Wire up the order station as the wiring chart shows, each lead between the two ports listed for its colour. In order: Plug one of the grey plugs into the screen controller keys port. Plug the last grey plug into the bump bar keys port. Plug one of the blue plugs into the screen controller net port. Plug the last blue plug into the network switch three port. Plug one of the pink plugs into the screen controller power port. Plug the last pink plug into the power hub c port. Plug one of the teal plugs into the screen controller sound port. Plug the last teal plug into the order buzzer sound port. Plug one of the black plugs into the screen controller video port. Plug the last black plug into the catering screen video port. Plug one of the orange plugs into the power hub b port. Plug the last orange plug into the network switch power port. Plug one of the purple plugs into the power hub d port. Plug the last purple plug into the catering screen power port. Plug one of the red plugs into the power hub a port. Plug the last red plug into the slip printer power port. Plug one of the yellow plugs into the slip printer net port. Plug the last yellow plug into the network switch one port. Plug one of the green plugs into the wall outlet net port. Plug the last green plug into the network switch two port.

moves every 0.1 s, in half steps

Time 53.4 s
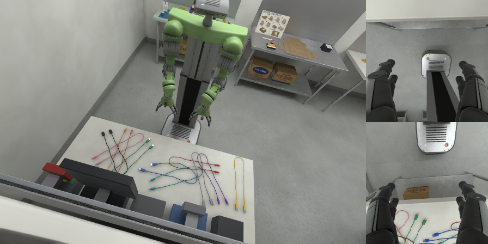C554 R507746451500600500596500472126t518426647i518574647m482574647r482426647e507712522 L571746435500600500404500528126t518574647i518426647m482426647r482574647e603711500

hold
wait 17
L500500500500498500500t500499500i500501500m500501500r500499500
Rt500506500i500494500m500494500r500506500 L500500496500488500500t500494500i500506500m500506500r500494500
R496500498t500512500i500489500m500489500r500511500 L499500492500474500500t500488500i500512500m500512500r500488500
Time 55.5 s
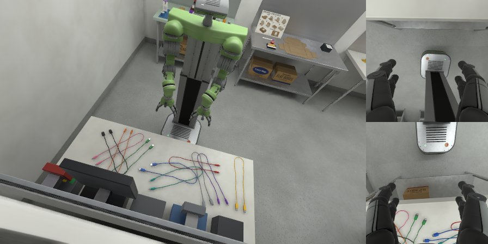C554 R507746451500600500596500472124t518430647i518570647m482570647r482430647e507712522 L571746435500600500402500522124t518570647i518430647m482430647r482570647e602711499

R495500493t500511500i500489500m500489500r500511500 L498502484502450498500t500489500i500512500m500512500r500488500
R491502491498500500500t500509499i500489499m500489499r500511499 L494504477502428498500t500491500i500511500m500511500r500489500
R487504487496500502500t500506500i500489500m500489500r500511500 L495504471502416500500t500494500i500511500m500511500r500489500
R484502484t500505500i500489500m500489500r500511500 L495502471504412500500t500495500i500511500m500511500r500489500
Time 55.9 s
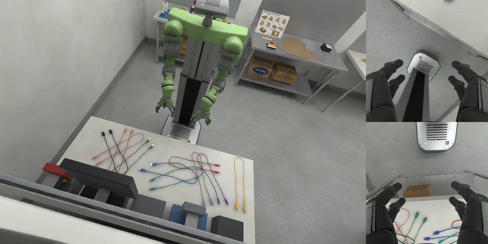C554 R505747448500600498596500472098t518442647i518556647m482556647r482444647e507713521 L570747430500600502405501470097t518558647i518445647m482445647r482555647e600712495

R482502482498500502500t500506500i500488500m500488500r500512500 L495502471504410500500t500495500i500511500m500511500r500489500
R480504478496500502500t500507500i500489498m500489498r500511498 L495502471502408500500t500493500i500511498m500511498r500489498
R477506475496500502500t500508500i500489494m500489494r500511494 L497504472502408502500t500492500i500511493m500511493r500489493
R475504473496500502500t500508500i500488487m500488487r500512487 L497502472502408502500t500491500i500512488m500512488r500488488
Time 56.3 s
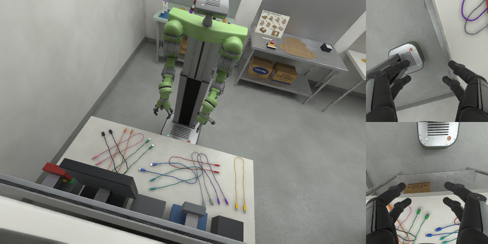C554 R500748443499600496596500472074t518450647i518541643m482541643r482459643e507714517 L569748423497600504444502417074t518550647i518459643m482459643r482541643e598712489

R475504473494500501500t500508498i500488486m500488486r500512486 L497502472502408502500t500491498i500512486m500512486r500488486
R475504473494500501500t500509494i500489490m500489490r500511490 L495504471502410502500t500491494i500511490m500511490r500489490
R475504473494500501500t500509491i500489495m500489495r500511495 L495504473502410504500t500491491i500511495m500511495r500489495
R475504473496500502500t500510488i500490499m500490499r500510499e494500481 L497504473502408504500t500491487i500510498m500510498r500490498
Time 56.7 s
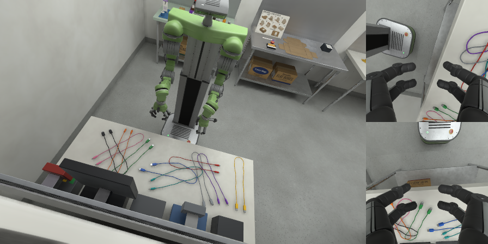C554 R495749437498600493596500472048t518462640i518527631m482527631r482473631e505717512 L568749417493600502508503400048t518538640i518473631m482473631r482527631e597714484

R475504473496500502500t500511489i500494499m500494499r500506499e494498483 L497502472500408504500t500489489i500506499m500506499r500494499e498510486
R475504473494500501500t500509493i500496500m500496500r500504500e494500481 L495502473500408504500t500491493i500504500m500504500r500496500e497504490
R477504475494500501500t500508497e497502492 L495502473500408504500t500492497e497506492
R478504477496500502500t500507499e496496496 L495504473498408504500t500493499e497508492
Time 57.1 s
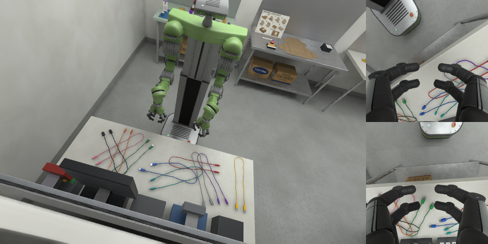C554 R489750431497599489596500472032t518474631i518522631m482522631r482478631e504716508 L567750411490599496568504427032t518526631i518478631m482478631r482522631e596716481

R480502480496500502500t500504499i500498499m500498499r500502499e497492494 L495504473498408504500t500496499i500502499m500502499r500498499e495510491
R484502482496500502500t500507497i500490495m500490495r500510495 L495504473498408504500t500493497i500510495m500510495r500490495
R488500485t500501500i500499500m500499500r500501500 L495502473498412502500t500499500i500501500m500501500r500499500
R491500489498500502500t500504499i500494498m500494498r500506498 L497502475496418502500t500496499i500506498m500506498r500494498
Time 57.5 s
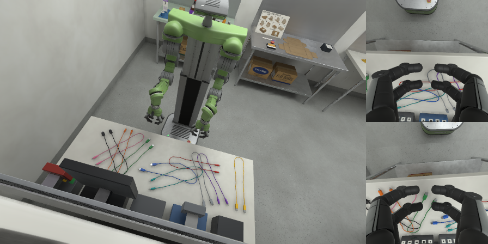C554 R486750427497599487596500472021t518479629i518517629m482517629r482483629e503715506 L566750405494599489598504483021t518521629i518483629m482483629r482517629e594719478

R495502493t500499502i500505503m500505503r500495503 L498502484498438502500t500501502i500495503m500495503r500505503
R496500498 L499500490498460502500
Ri500505502m500505502r500495502 L498500496498480500500i500495502m500495502r500505502
hold
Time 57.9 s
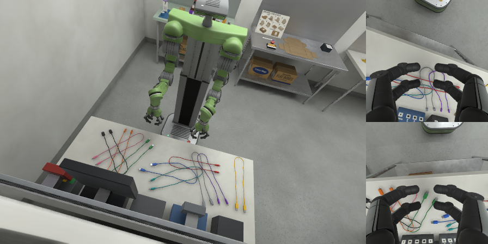C554 R485751426496599487596500472025t518479631i518520631m482520631r482480631e503715505 L565751402496599487599505509025t518521631i518480631m482480631r482520631e593722475

R500500502
hold
L502498502
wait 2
R502498504
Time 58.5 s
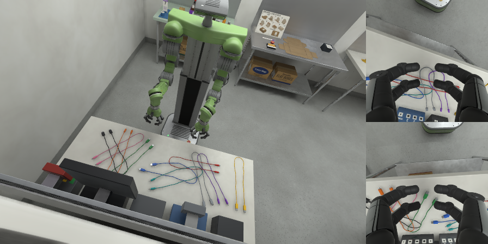C554 R485751426496599487596500472026t518479631i518521631m482521631r482479631e503715505 L565751402496599486600505508026t518521631i518479631m482479631r482521631e593722476

hold
hold
hold
B502501500
B509505501
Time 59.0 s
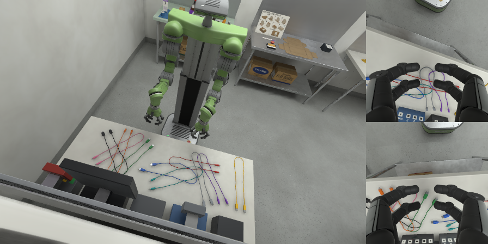C554 R485750426496599487596500472026t518479631i518521631m482521631r482479631e503715505 L565750402496599486600505508026t518521631i518479631m482479631r482521631e593722475

B519511502
B530517504
B539522505
B546525505
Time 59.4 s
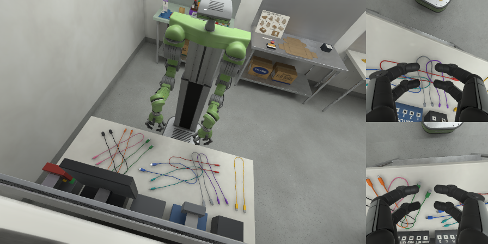C554 R490750410496599487596500474026t518479631i518521631m482521631r482479631e506715492 L571750387497599486599505510026t518521631i518479631m482479631r482521631e597722463

B551528505
B553530506
B554531507
B554530506
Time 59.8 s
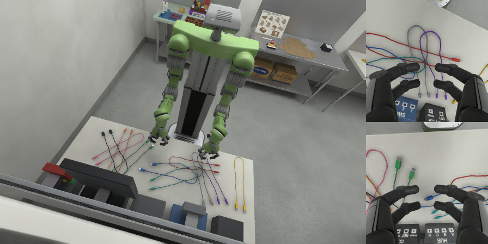C554 R498750383496599487597500475026t518479631i518521631m482521631r482479631e513715466 L579751362497599486599505511026t518521631i518479631m482479631r482521631e604722439

B551529506
B546526505
B539522505
B531517504
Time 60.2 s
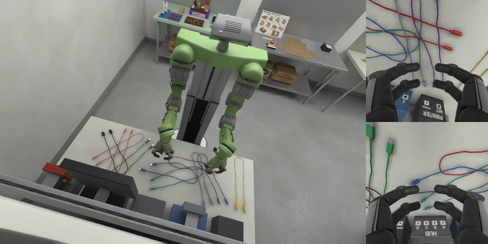C554 R506751360496599487597500477026t518479631i518521631m482521631r482479631e519715443 L587751340497599487599505513026t518521631i518479631m482479631r482521631e610722418

B521512503
B511506501
hold
hold
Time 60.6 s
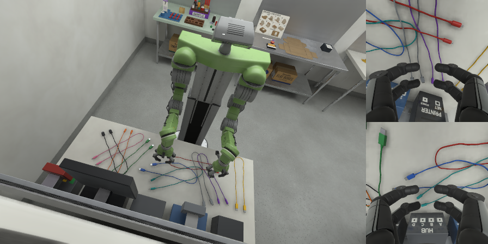C554 R508750357497599487597500477026t518479631i518521631m482521631r482479631e521715437 L589751337497599486599505513026t518521631i518479631m482479631r482521631e613722412

hold
hold
hold
hold
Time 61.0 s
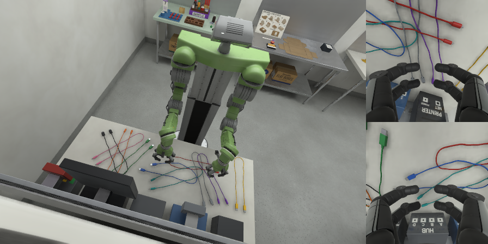C554 R507751357497599487597500477026t518479631i518521631m482521631r482479631e521715436 L588751337497599486599505513026t518521631i518479631m482479631r482521631e612722411

hold
hold
R500498504 L500498502
R500498498 L495504491
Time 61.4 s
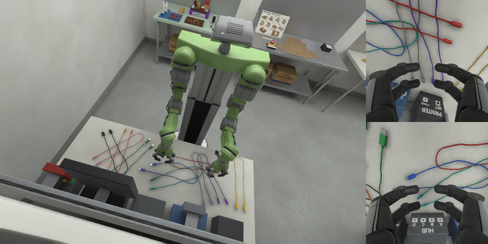C554 R507750357497599487597500477026t518479631i518521631m482521631r482479631e521715436 L588751336497599486599505513026t518521631i518479631m482479631r482521631e612722411

R499498492 L489512475502498498500
R498498482502500498500 L477524451504496498500
R497496473504500498500 L466534430506496499500
R496494467504500498500 L459540413508496499500
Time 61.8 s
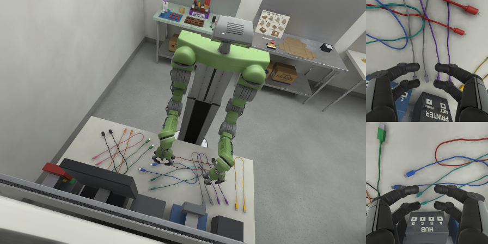C554 R507750352497599489597500477026t518479631i518521631m482521631r482479631e520714432 L583757325499600491599503516026t518521631i518479631m482479631r482521631e609722401

R496494465504500498500 L456542407508494499500
R496494463506500499500 L456546407506494499500
R498492464 L459548413504496498500
R498492468504500498500 L472548443502498500500
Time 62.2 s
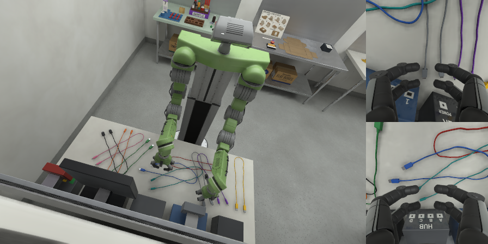C554 R506749344498600493597500477026t518479631i518521631m482521631r482479631e519710422 L574767305501600497598500519026t518521631i518479631m482479631r482521631e601716381

R497494473 L487546476
R498494484502502500500 L498536498
R501496492 L502520502
R502496498500500500500 L502508502498498500500
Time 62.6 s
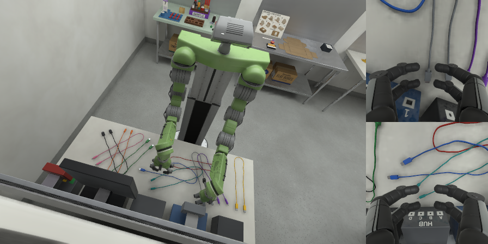C554 R506749340499600495597500476026t518479631i518521631m482521631r482479631e518708417 L573774304500600497598500519026t518521631i518479631m482479631r482521631e600716379

hold
hold
hold
hold
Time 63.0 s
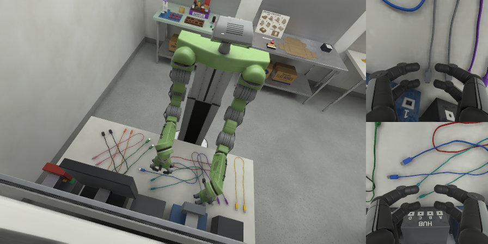C554 R506749340499600495597500476026t518479631i518521631m482521631r482479631e518708417 L573774304501600497598500520026t518521631i518479631m482479631r482521631e600716379

hold
L501496506
R500498502
hold
hold
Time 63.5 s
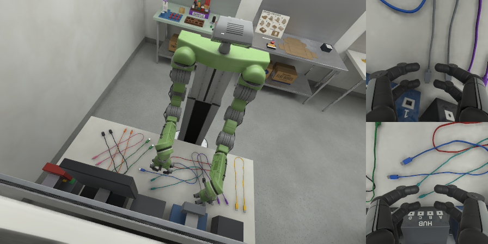C554 R505748340499600495597500476026t518479631i518521631m482521631r482479631e518708417 L573774304501600496598500520026t518521631i518479631m482479631r482521631e600716379

hold
L502506502500504500500
L504514502500506500500
L504526502500508500500
L504530500500508500500
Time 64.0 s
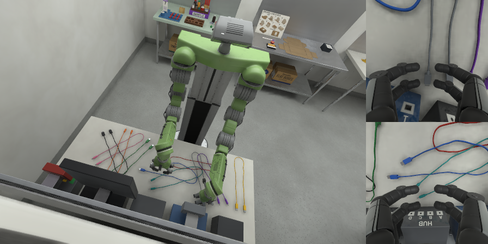C554 R505748340499600495597500476026t518479631i518521631m482521631r482479631e518708417 L573777304501600497599500516026t518521631i518479631m482479631r482521631e600717379

L502526500500506500500
L500516502498504500500
hold
L502502504
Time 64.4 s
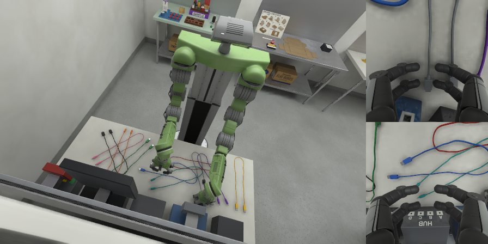C554 R505748340499600495597500476026t518479631i518521631m482521631r482479631e518708417 L573781304501600496599500513026t518521631i518479631m482479631r482521631e600718379

hold
hold
hold
Lt500494500i500505500m500505500r500495500
hold
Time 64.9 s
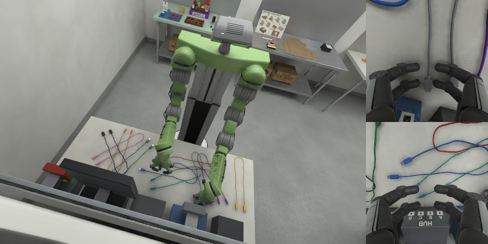C554 R505748340499600495597500476026t518479631i518521631m482521631r482479631e518708417 L574781304501600496599500513024t518520631i518480631m482480631r482520631e600718379

Li500505500m500505500r500495500
Lt500497500i500505500m500505500r500495500
Li500505500m500505500r500495500
Lt500498500i500505500m500505500r500495500
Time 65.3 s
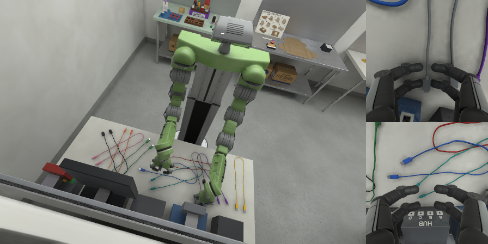C554 R505748340499600495597500476026t518479631i518521631m482521631r482479631e518708417 L574781304501600496599500513012t518514630i518486630m482485631r482515631e600718379

Lt500497500i500505500m500500499r500500499
Lt500496500i500505500
Lt500496500i500505500
Lt500496500i500505500
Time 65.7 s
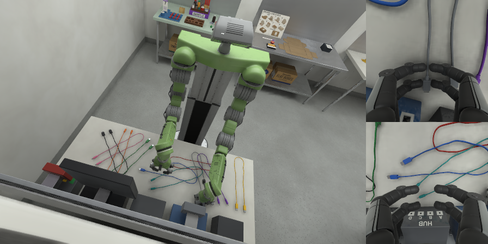C554 R505748340499600495597500476026t518479631i518521631m482521631r482479631e518708417 L574781304501600496599500513003t518510630i518492630m482485631r482515631e600718379

Lt500497500i500505500
Lt500496500i500505500
Li500505500
Lt500500499i500502499m500501500
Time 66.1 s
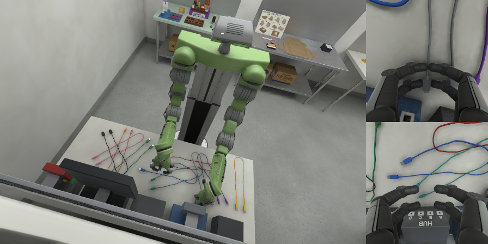C554 R505748340499600495597500476026t518479631i518521631m482521631r482479631e518708417 L574781304501600496599500513000t518509632i518494632m482485631r482515631e600718379

Lt500491493i500515489m500515492r500485492
Lt500482485i500527476m500527480r500473480
Lt500476480i500533467m500533471r500467472
Lt500478481i500532469
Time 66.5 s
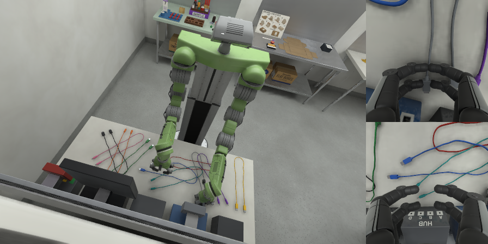C554 R505749340499600495597500476026t518479631i518521631m482521631r482479631e518708417 L574781304501600496599500513000t519507629i518496629m482487630r482514629e600718379

L502494502t500479482m500533472
L502484502
L501468506
L500446514496498500500
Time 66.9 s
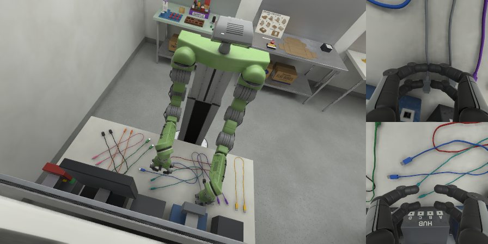C554 R505748340499600495597500476026t518479631i518521631m482521631r482479631e518708417 L574778304501600496599500513000t519507629i518496629m482487630r482514629e600718380

L498424534486492498500
L499406562472484495500
L501396585465478492500
L500392593463476490500
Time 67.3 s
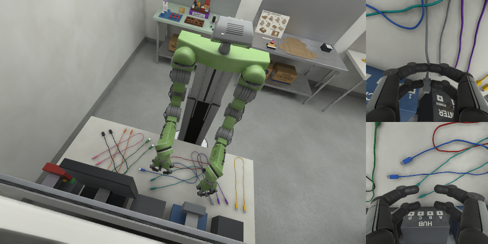C554 R505749340499600495597500476026t518479631i518521631m482521631r482479631e518708417 L574760315505598479597500523000t519507629i518496629m482487630r482514629e602724395

L498388588463476488500
L496386576463480486500
L495382564459488485500
L496378554458494483500
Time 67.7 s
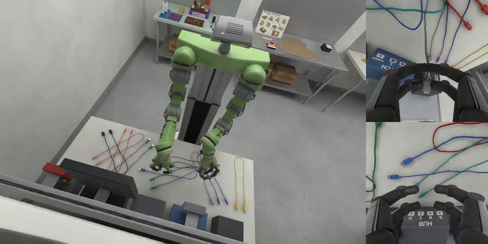C554 R505748340499600495597500476026t518479631i518521631m482521631r482479631e518708416 L573736330517587453594501535000t519507629i518496629m482487630r482514629e602724411

L495374548456496481500
L495370546456498481500
L495370544456500481500
L495370542456500481500
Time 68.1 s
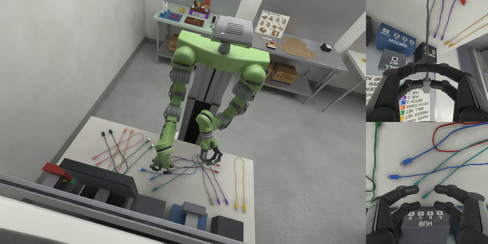C554 R505748340499600495597500476026t518479631i518521631m482521631r482479631e518708416 L572709339527565429593500536000t519507629i518496629m482487630r482514629e600721419

L496372540456498481500
L496370536454498483500
L497368528459500485500
L498366520471500489500
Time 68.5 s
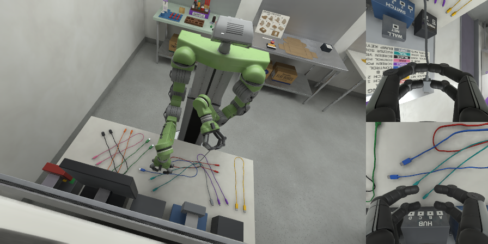C554 R505748340499600495597500476026t518479631i518521631m482521631r482479631e518708416 L572681346533537413593501536000t519507629i518496629m482487630r482514629e594717422

L501362512481500492500
L502362504483500492500
L502364500485500494500
L502364500485500494500
